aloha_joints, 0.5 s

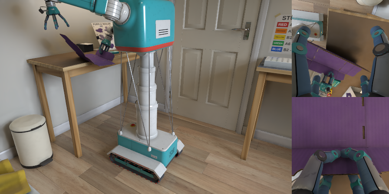R joints 83 44 -96 95 -95 36 -42, 505 -82 832, 20 43 -88, 40 -86 -33, 2, tips 0 -8 123, 9 0 123, 0 8 122, -7 0 124. L joints 98 58 -82 72 -68 92 87, 547 281 1064, -4 -11 -99, 61 79 -11, 126, tips 0 73 123, 72 0 123, 0 -72 123, -73 0 123. Torso joints 426. Base. Camera -737 1162 1133, 50 -78 -38, -84 -54 0
[1.714, 1.017, -1.431, 1.249, -1.188, 1.614, 1.510, 1.00, 0.000, 0.073, 0.123, 0.072, 0.000, 0.123, 0.000, -0.072, 0.123, -0.073, 0.000, 0.123, 1.442, 0.776, -1.683, 1.657, -1.653, 0.627, -0.739, 0.02, 0.000, -0.008, 0.123, 0.009, 0.000, 0.123, 0.000, 0.008, 0.122, -0.007, 0.000, 0.124, 0.426, 0.000, 0.000, 0.000]

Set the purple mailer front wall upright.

[1.705, 1.189, -1.497, 1.493, -1.285, 1.550, 1.864, 1.00, 0.000, 0.073, 0.123, 0.073, 0.000, 0.123, 0.000, -0.072, 0.123, -0.073, 0.000, 0.123, 1.449, 0.688, -1.667, 1.758, -2.060, 0.757, -0.044, 0.00, 0.000, 0.013, 0.108, -0.021, 0.000, 0.100, 0.000, -0.020, 0.100, 0.025, 0.000, 0.097, 0.426, 0.000, 0.000, 0.000]
